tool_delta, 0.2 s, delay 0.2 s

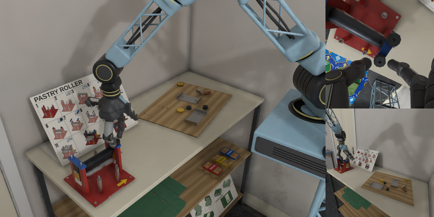R -174 683 914, 0 100 0, 27 0 96, 33, tips 0 -30 176, 30 116 165, 0 27 178, -30 125 157. Camera 1707, 0 52 85, 100 1 0

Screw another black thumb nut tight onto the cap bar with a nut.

R500500500500500405499t500500500i500506495m500499499r500499501
